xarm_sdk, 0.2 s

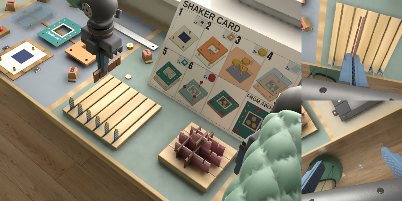R 633 -577 283, 0 0 -100, 0 -100 0, 110. L 650 -2 152, 0 0 -100, 23 -97 0, 2. Camera 223 -719 903, 45 52 -73, 79 -61 5
right.set_servo_cartesian([633.4, -576.9, 283.3, -179.9, 0.1, 0.0])
right.set_gripper_position(850)
left.set_servo_cartesian([649.9, -2.5, 152.0, -179.8, 0.2, 13.6])
left.set_gripper_position(16)

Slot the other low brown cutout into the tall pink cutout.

right.set_servo_cartesian([634.3, -577.1, 282.5, -179.9, 0.1, 0.0])
left.set_servo_cartesian([663.3, -54.3, 153.2, -179.9, 0.1, 13.6])
left.set_gripper_position(0)
